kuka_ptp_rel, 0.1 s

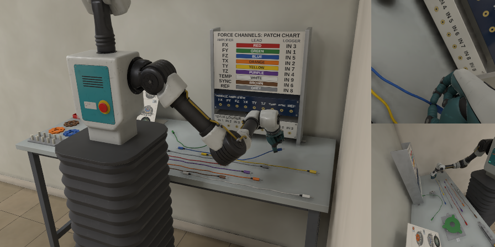R joints 3 43 91 38 -56 -20, 464 -500 49, 5 -28 -96, 96 28 -3, 0, tips 17 36 106, 19 52 108, 7 44 64, -10 42 58, -22 41 52. Torso joints 439. Base. Camera -928 -732 736, 84 41 -36, 42 -91 -5

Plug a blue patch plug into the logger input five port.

PTP_REL {A1 1.18, A2 -0.89, A3 0.04, A4 0.92, A5 -1.21, A6 -4.70}
GRIP(0.4)
